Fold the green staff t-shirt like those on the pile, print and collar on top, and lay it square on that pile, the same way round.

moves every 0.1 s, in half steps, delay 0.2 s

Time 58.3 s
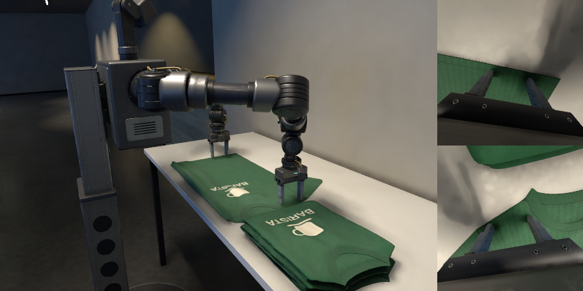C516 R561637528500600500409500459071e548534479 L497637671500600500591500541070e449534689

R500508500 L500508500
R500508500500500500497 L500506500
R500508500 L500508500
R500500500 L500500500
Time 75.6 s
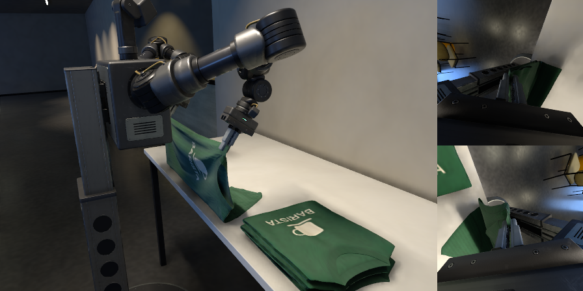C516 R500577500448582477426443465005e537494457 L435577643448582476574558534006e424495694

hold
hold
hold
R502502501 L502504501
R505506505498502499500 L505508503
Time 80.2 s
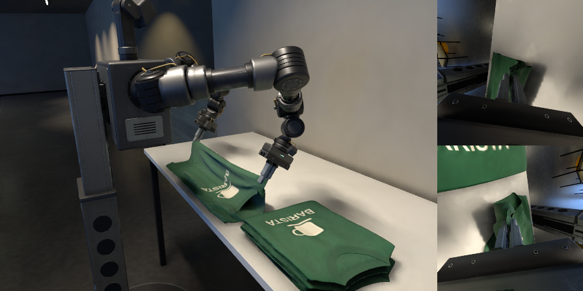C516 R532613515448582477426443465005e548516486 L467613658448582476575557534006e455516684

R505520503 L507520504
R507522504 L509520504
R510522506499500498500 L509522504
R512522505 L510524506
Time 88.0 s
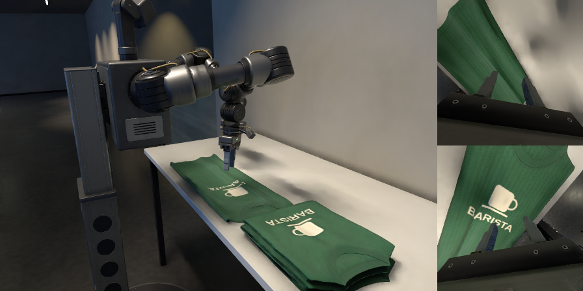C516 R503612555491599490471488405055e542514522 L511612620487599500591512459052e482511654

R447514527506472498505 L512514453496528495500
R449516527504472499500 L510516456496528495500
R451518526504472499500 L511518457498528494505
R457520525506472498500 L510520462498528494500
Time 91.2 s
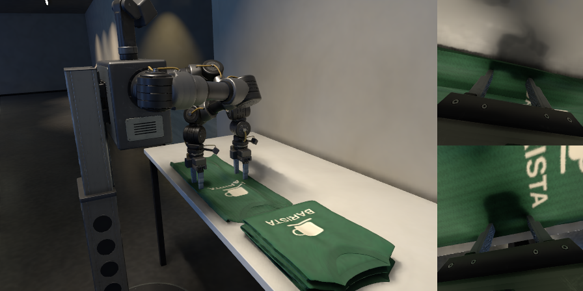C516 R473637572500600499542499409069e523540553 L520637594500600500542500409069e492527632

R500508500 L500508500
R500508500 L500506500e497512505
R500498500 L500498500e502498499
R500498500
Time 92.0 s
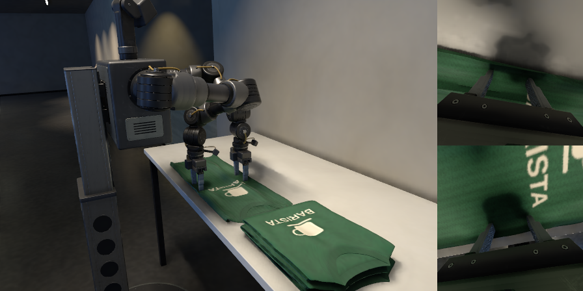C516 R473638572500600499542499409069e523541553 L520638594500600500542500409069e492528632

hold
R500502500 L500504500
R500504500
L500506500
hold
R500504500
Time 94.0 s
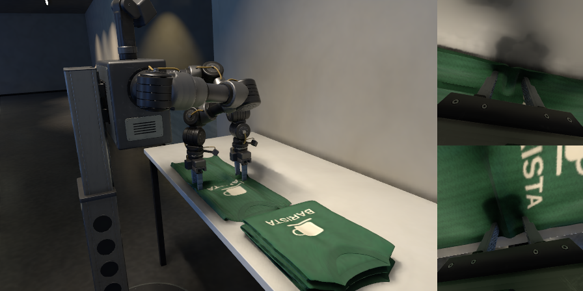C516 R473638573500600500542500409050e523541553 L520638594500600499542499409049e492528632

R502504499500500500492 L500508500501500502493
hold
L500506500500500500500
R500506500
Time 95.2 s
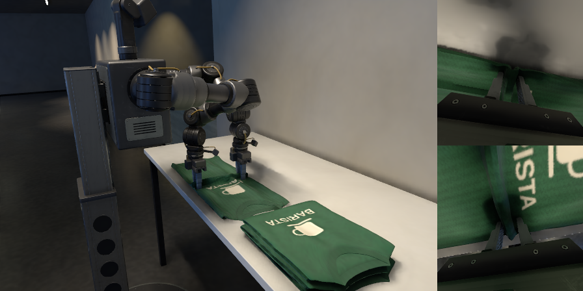C516 R473638573501600500542500409029e523541553 L520638594500600500541500409029e492528632

R500506500499500502493 L500508500501500502492
hold
L500506500500500500500
R502504499500500500500
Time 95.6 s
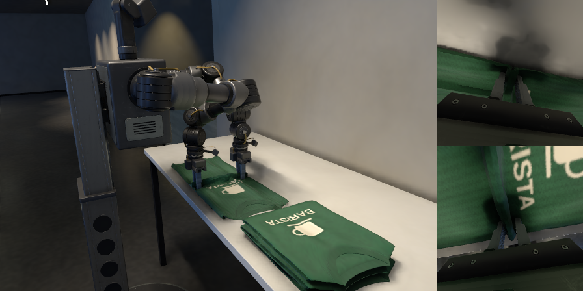C516 R473638573500600500542500409023e523541553 L520638593500600500542500409022e492528631

R502504499500500500492 L501506502500500500492
hold
hold
R500506500
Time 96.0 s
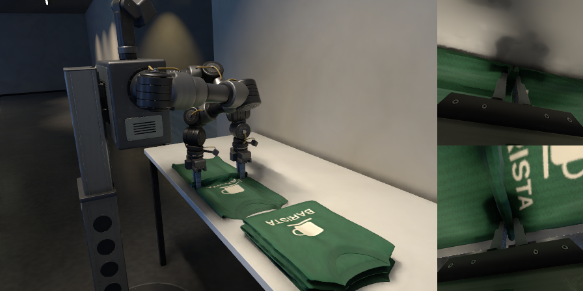C516 R473638572500600500542500409016e523541553 L520638593500600500541500409015e492528632

R500506500500500500492 L498506501500500500492
R500504500500500500492 L498506501500500500492
R502504499498500501494 L500508500500500500495
R502504499498500501494 L500506500501500502495
R501506498500500500495 L500506500501500502495
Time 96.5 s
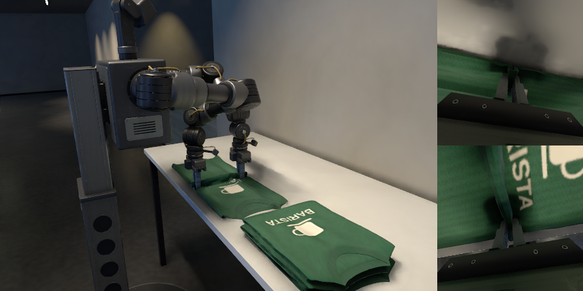C516 R473638573500600500542499409010e523541553 L520638594500600500541500409009e492528632

R501506498500500500495
R501504498500500500495
hold
hold
hold
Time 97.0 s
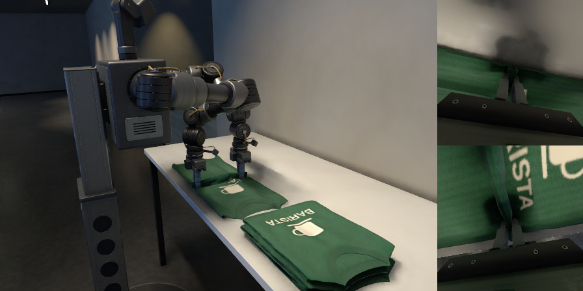C516 R473638573501600500542500409010e523541553 L520638594500600500541500409008e492528632

R501506498
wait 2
R503502495499502502500 L502502499
R504496493 L501498498
R506490490499502502500 L503490495
R506482490 L506482492
R505476488 L505476488499500498500
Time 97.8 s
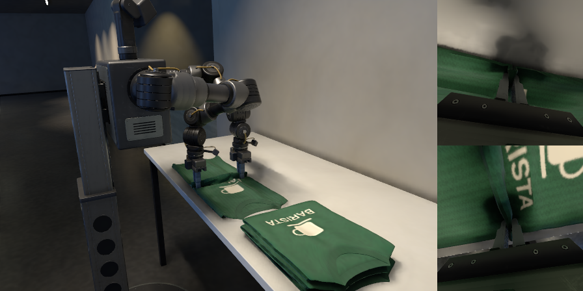C516 R473637572500600500541500409010e524541552 L520637593500600500541500409008e492527631

R505470488 L506470486
R506468486 L506468486
R508466485 L506466484
R508466483498500499500 L508466483498500501500
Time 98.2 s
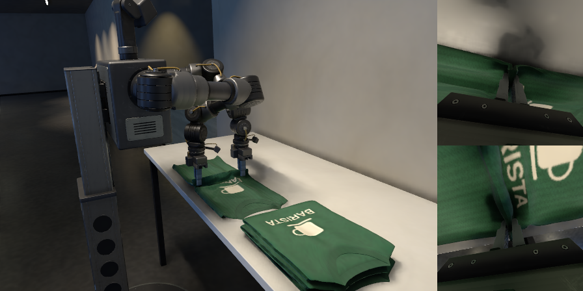C516 R475631569499600500541500409010e526536550 L521631591501600499541499409008e492524630

R508466483 L508466483
R506466484 L506466484
R506466484498500501500 L508466483499500498500
R507466481 L507466481498500499500
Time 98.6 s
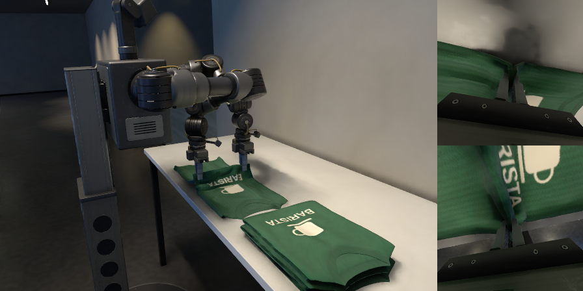C516 R476625566500600499541499409010e528529549 L523625588500600499541499409008e492519629

R509466481498500499500 L507464481
R509466481 L510464483
R508464483498500499500e500446494 L509464481498500499500
R507464481498500499500e493430498 L509464481
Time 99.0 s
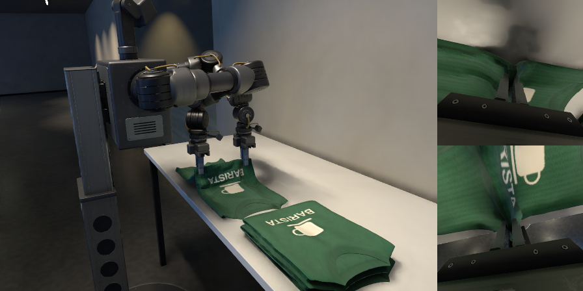C516 R478617562500600497541497409010e530522547 L524618584501600497541497409008e492514627

R509464479496500499500e494436493 L507464481498500499500
R509462479 L509462481496500499500
R509464481498500499500 L509464479
R508468483498500499500 L509468481498500499500
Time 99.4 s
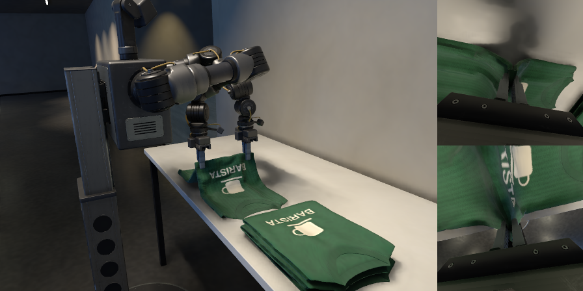C516 R480609558501600495541495409010e529510545 L526609580502600495541495409008e492509626

R506474486 L506474486498500499500
R505480488498500499500 L506480490
R502486493 L504486493e498486492
R501492498 L501492496
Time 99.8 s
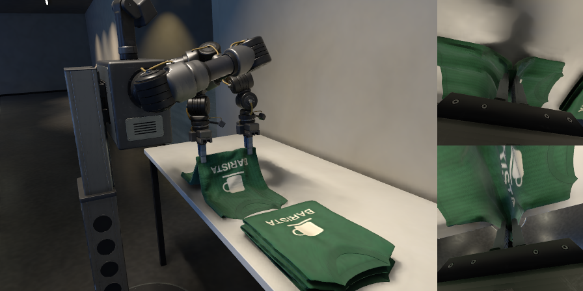C516 R481603555502600494541493409010e530504542 L528603576503600494541493409008e491506624

hold
hold
hold
R499494496 L501494498
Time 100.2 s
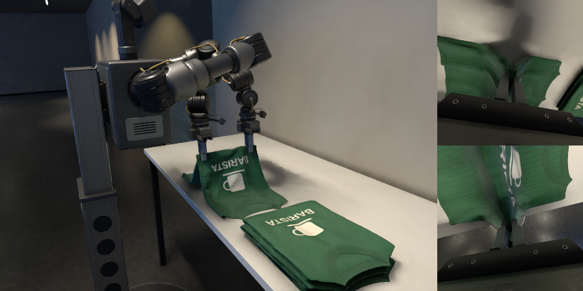C516 R481602554502600493541493409010e530503541 L528602576503600494541493409008e491505623

R498488494498500499500 L501486496498500499500
R500484494 L502480491
R502480493498500499500 L502478491498500499500
R504476491498500499500 L504476491498500499500
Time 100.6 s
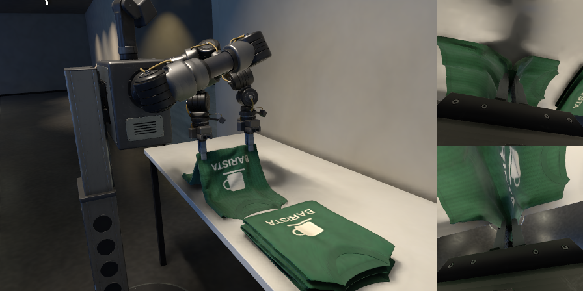C516 R482600553503600492541492409010e529501541 L528599574503600492541492409008e491503624

R505472488496500499500 L506472490495500497500
R505466488495500497500 L507466488495500497500
R505460488495500497500 L505460488495500497500
R504458486495500497500e486448481 L504458486495500497500
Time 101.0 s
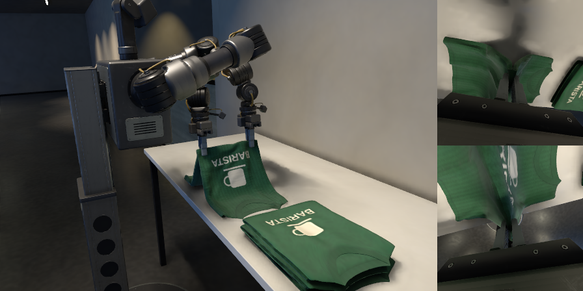C516 R483593551505599490541489409010e528494538 L530593572505599490541488410008e490500624

R505458488493500498500e472424481 L504456486495500497500
R505456488493500498500e456406477 L505456488496500499500
R506454490495500497500e453408474 L503454489494500500500
R503454489495500497500e467428470 L504454491493500498500
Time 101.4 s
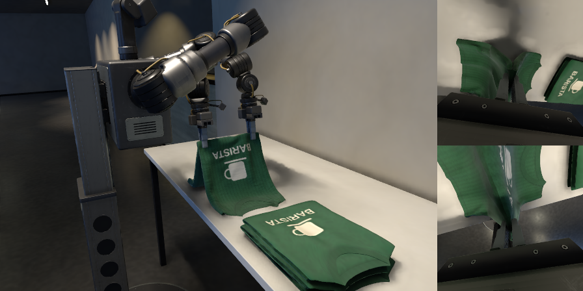C516 R484585549506599486541485410010e523480534 L531585570506599487541485410008e488495624

R504454491496500499500e476446467 L504452491495500497500
R504454491494500500500 L506452490495500497500
R504450493493500498500 L506452490495500497500
R504450493 L504450493495500497500
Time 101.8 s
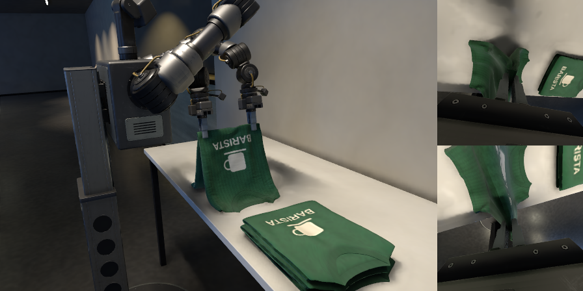C516 R484576547507598483541481411009e517467528 L531576568508598483541481411008e486490625

R502448493495500497500 L501448496495500497500
R502448493495500497500 L500448494496500499500
R500448494495500497500 L502448493496500499500
R503446495495500497500 L503446495496500499500
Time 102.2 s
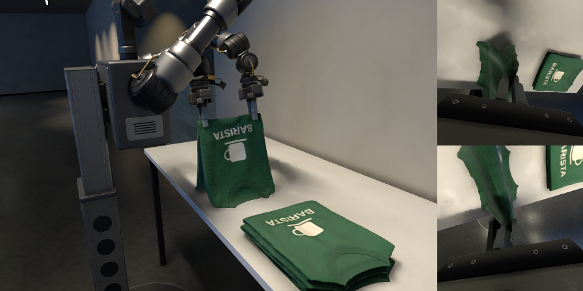C516 R485564545509597479540477411009e513459520 L532564566510597479540477411008e483485626

R503444495495500497500 L503444495495500497500
R501444498493500498500e470464467 L501442498495500497500
R499444498e466468468 L499442498495500497500
R499442498495500497500 L499440498495500497500
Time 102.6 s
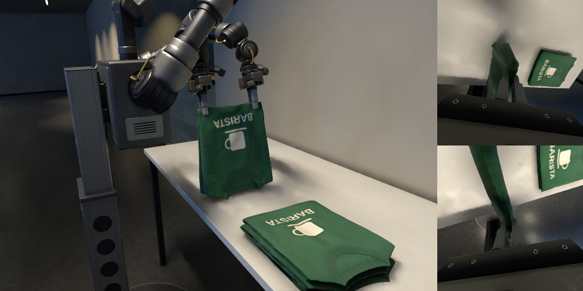C516 R486554544510597477540474412009e508452513 L533554566511597477540474412008e480479626

R499442498495500497500 L499442498496500499500e479466498
R499446498 L499446498496500499500
R500450500496500499500 L500452500
R501458502496500499500 L501458502498500499500
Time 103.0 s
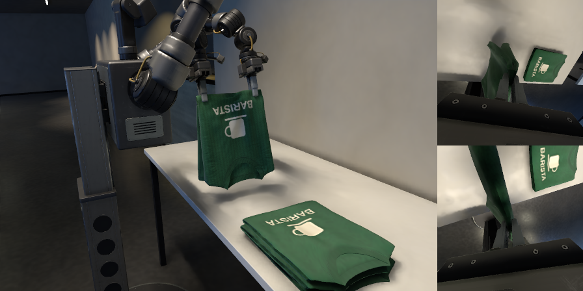C516 R486540544512596474540471413009e501446507 L532540565512596473540471413008e476473626

R501466502 L500464500498500499500
R500474500498500499500 L500472500498500499500
R500480500 L500480500
R500490500 L500490500
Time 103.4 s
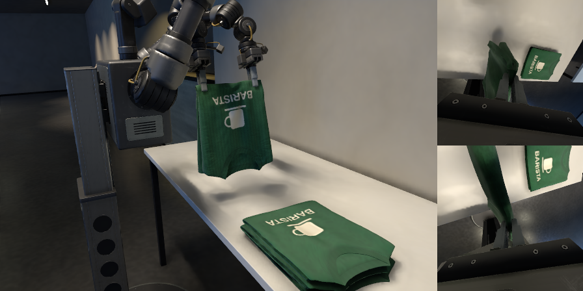C516 R486534544512595472540470413009e497444504 L533534565513595472539469413008e473469625

hold
hold
hold
hold
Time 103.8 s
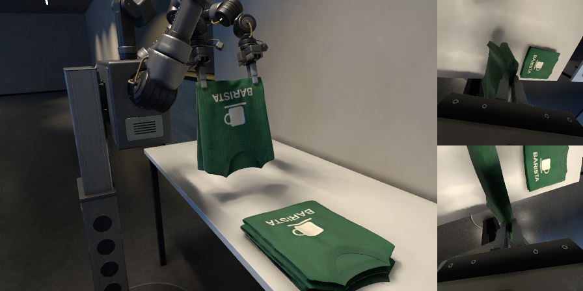C516 R486533544512595472539469413009e496443504 L533533565513595472539469413008e473469625

hold
R498498501
hold
hold
hold
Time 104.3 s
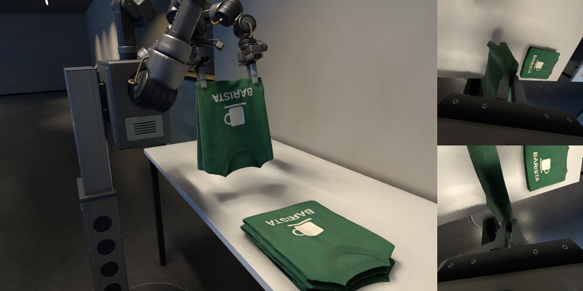C516 R486533544512595472539469413009e496443504 L533533565513595472539469413008e473469625

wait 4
B500500499
B501500494
B503500485
B506500474
B508500463
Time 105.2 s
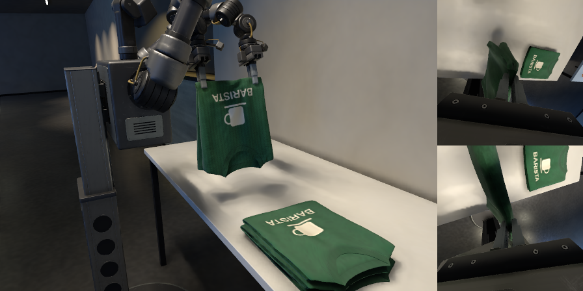C516 R486533544512595472538469413009e496443502 L533533564513595472538469413008e475469624

L503500497 B510500454
B511499446
R499500496 B513499439
R497500497499502498500 B514499432
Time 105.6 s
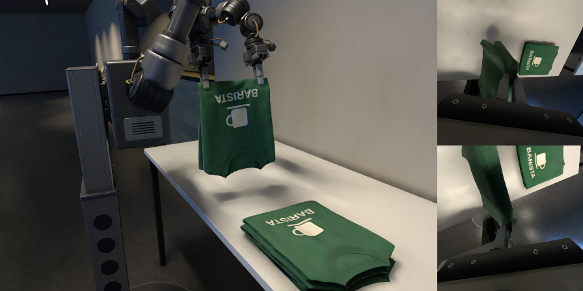C516 R490533535508595470526469409009e494443493 L539533549508595470526469408008e489469616

R499500498 L499500496 B515499428
B516499423
B517499422
B517499420
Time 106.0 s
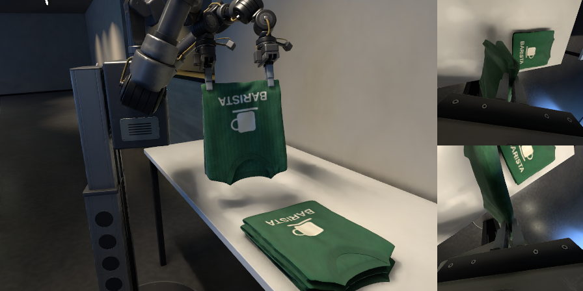C516 R492533522502595469508469405009e487443479 L543533526503595469508469405008e510469600

B517499421
B517499422
B516499425
B515499429
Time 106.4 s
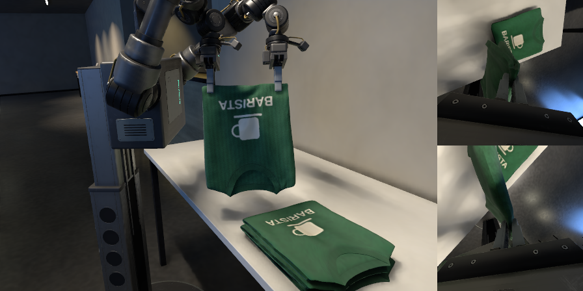C516 R492533505495595469485469406009e477443464 L543533497495595470486469406008e528469577

B513499436
B512499442
L499498502 B511499450
B509499459
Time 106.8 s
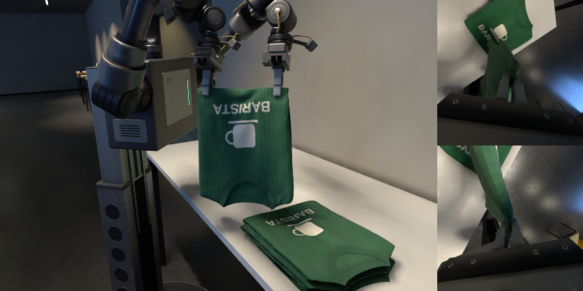C516 R489533491489595471466469411009e466443455 L537533472489595471466469411008e538469555

L501498504 B507499468
B504499478
R499498504500500500500 B502500488
L499498504
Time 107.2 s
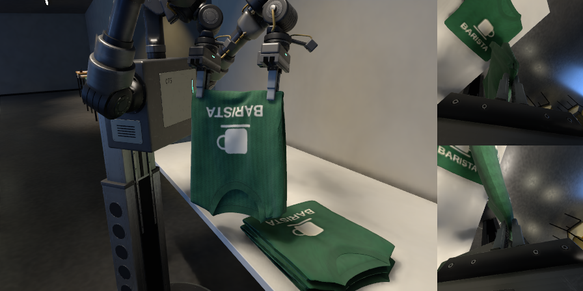C516 R486533483485595473455469416009e460443451 L531533459486595473456469416008e542469543

hold
hold
R502500499
hold
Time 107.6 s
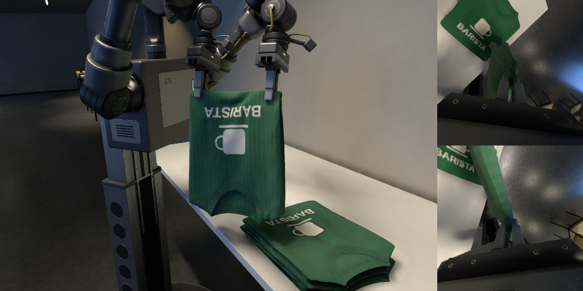C516 R485533483485595473455469416009e460443451 L531533459486595473455469416008e542469542

hold
hold
hold
R504500499500498500500 L507500502500498500500
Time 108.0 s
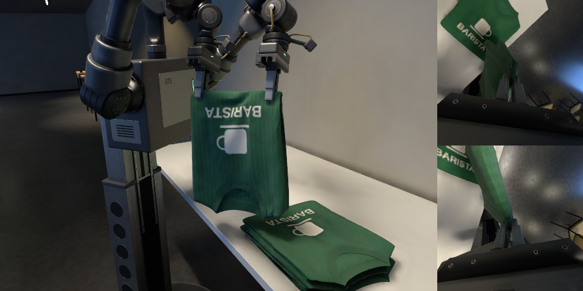C516 R486533483485595473455469416009e460443451 L531533459485595473455469416008e542469542

R509500495499494498500 L513500503500496500500
R516500491499492498500 L524500504500492500500
R521498488500490500500 L531500506500490500500
R527500484500488500500 L538498508500486500500
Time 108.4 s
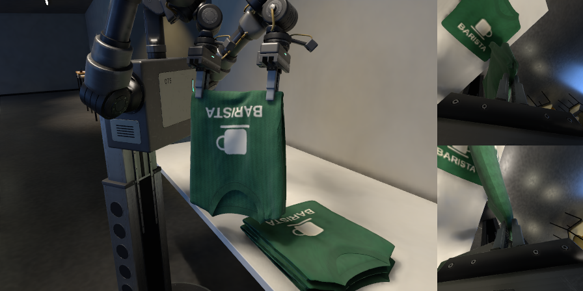C516 R487533482486595472457469415009e460443451 L533533459486595472457469415008e543469543

R532500481500484500500 L544498508500484500500
R537500477498482499500 L548500507500482500500
R540498474498480499500 L550500509498480501500
R540500472498480499500 L552500506498480501500
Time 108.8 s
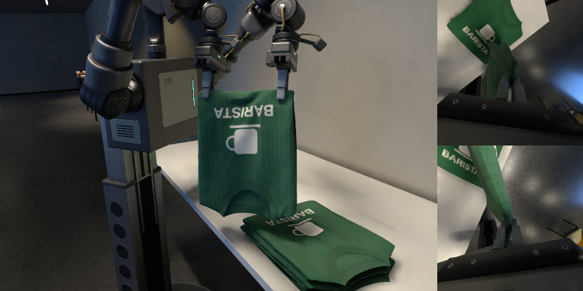C516 R493533479488595471466469411009e461443451 L541533460489595471466469411008e545470545

R539500470500480500500 L552500506500480500500
R539500470500480500500 L549500505499480498500
R541498468498480499500e503500503 L548500501498480499500
R540500466498480499500e504500505 L546500502498480501500
